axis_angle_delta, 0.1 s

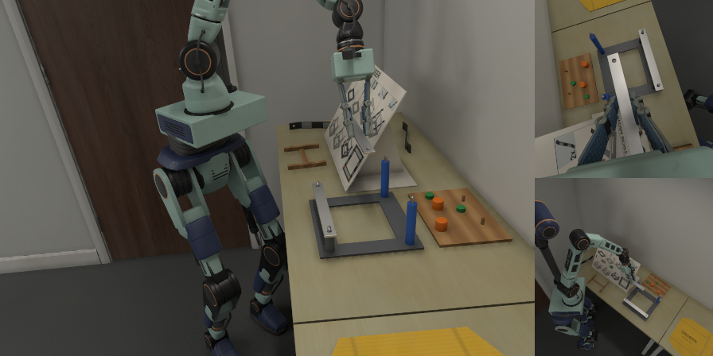R 467 145 191, 31 -26 -91, -64 -77 0, 25. Base. Camera 1054 -613 566, -70 55 -46, 66 75 -11

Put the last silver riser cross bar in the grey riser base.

position: 4.8 -2.0 -0.1; rotation: -0.02 -0.98 0.19 0.6; gripper: 0.0
base: 0.0 0.0 0.0
